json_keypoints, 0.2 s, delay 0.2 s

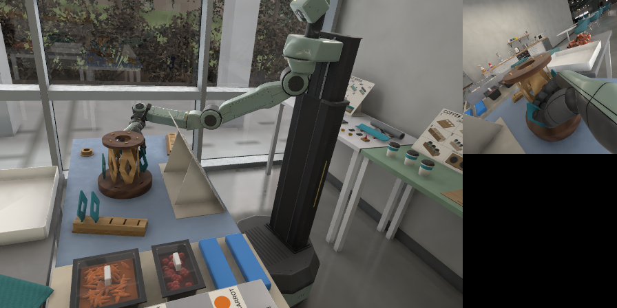R 709 -185 880, -16 87 -47, 98 19 2, 6, tips 19 43 149, 30 68 150, 8 68 149, -13 51 67. Base. Camera 1073 968 1486, -53 -73 -44, -83 54 11
{"arm": {"points": [728.3, -288.7, 936.4, 695.9, -187.0, 880.0, 721.2, -182.0, 880.4], "thumb": [19.1, 42.9, 148.6], "index": [30.5, 67.6, 150.3], "middle": [8.3, 68.1, 149.1], "ring": [-13.4, 51.5, 67.4]}, "base": [0.0, 0.0, 0.000]}

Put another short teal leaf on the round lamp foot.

{"arm": {"points": [731.0, -297.9, 941.5, 697.2, -196.4, 885.2, 725.0, -190.9, 885.6], "thumb": [19.0, 42.9, 148.6], "index": [30.5, 68.4, 150.4], "middle": [8.3, 72.1, 149.1], "ring": [-13.4, 51.6, 67.4]}}
